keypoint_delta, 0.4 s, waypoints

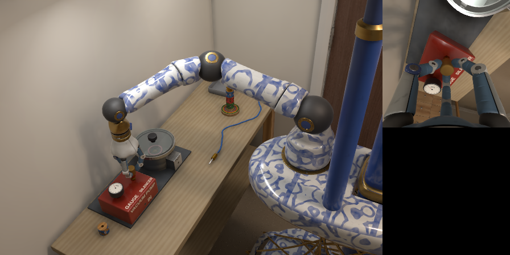R -286 941 914, 0 100 -1, 84 0 -54, 22, tips 0 -18 147, 18 10 147, -15 9 146. Base. Camera 1066, -6 64 76, 100 9 0

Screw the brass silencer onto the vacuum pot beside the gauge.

R500506500512501492487501508t500511495i485489492m513493493 B500500500
